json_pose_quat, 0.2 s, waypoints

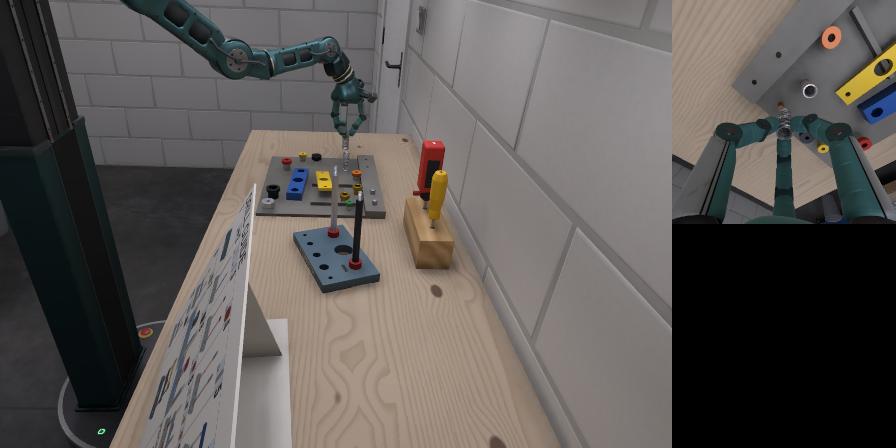R 603 280 111, 1 0 -100, -97 -24 -1, 16, tips 0 -15 152, 14 8 152, -14 8 152. Base. Camera 499 -1008 547, 6 86 -51, 100 -4 4
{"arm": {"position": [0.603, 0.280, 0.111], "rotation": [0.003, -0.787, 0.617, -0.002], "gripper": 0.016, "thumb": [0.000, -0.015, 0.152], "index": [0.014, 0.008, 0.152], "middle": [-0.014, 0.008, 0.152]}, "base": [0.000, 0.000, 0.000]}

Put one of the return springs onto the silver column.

{"arm": {"position": [0.597, 0.241, 0.144], "rotation": [0.001, -0.754, 0.657, 0.002], "gripper": 0.001, "thumb": [0.000, -0.007, 0.149], "index": [0.004, 0.003, 0.147], "middle": [-0.004, 0.003, 0.147]}}
